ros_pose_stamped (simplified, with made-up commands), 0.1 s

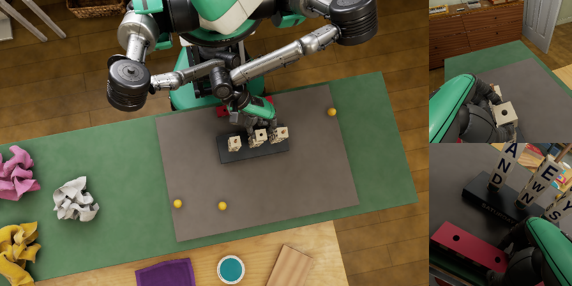R 351 41 822, 0 17 -98, 100 2 0, 19, tips 15 22 125, 15 68 125, 7 43 73, -10 40 65, -21 40 58. L 485 42 1011, 52 -3 -85, -4 -100 0, 16, tips 16 -25 124, 16 -66 125, 7 -45 63, -10 -43 55, -22 -42 50. Base. Camera 602 -119 1865, -13 3 -99, 19 98 0
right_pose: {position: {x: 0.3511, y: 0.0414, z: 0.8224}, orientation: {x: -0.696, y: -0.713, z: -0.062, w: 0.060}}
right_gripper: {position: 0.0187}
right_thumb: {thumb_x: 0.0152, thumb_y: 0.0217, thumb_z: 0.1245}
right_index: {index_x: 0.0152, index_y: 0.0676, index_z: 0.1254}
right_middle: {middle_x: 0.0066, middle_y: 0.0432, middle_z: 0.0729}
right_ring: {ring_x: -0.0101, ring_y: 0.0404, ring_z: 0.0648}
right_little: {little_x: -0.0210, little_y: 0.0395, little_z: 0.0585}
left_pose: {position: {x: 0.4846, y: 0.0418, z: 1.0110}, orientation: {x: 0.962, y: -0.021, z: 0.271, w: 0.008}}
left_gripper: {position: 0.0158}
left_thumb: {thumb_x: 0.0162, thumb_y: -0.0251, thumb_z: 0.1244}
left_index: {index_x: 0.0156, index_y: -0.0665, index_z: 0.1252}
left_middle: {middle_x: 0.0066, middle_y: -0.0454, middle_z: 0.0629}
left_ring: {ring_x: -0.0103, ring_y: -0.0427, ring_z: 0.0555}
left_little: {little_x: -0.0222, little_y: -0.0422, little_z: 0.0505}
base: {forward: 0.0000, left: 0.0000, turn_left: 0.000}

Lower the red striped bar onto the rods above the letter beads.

right_pose: {position: {x: 0.3512, y: 0.0414, z: 0.8224}, orientation: {x: -0.696, y: -0.713, z: -0.062, w: 0.060}}
right_gripper: {position: 0.0037}
right_thumb: {thumb_x: 0.0163, thumb_y: 0.0333, thumb_z: 0.1216}
right_index: {index_x: 0.0172, index_y: 0.0553, index_z: 0.1225}
right_middle: {middle_x: 0.0066, middle_y: 0.0432, middle_z: 0.0698}
right_ring: {ring_x: -0.0101, ring_y: 0.0404, ring_z: 0.0618}
right_little: {little_x: -0.0201, little_y: 0.0395, little_z: 0.0555}
left_pose: {position: {x: 0.4849, y: 0.0418, z: 0.9887}, orientation: {x: 0.962, y: -0.020, z: 0.272, w: 0.008}}
left_gripper: {position: 0.0008}
left_thumb: {thumb_x: 0.0173, thumb_y: -0.0364, thumb_z: 0.1221}
left_index: {index_x: 0.0171, index_y: -0.0549, index_z: 0.1222}
left_middle: {middle_x: 0.0066, middle_y: -0.0455, middle_z: 0.0629}
left_ring: {ring_x: -0.0106, ring_y: -0.0421, ring_z: 0.0561}
left_little: {little_x: -0.0218, little_y: -0.0422, little_z: 0.0503}
base: {forward: 0.0000, left: -0.0001, turn_left: 0.000}
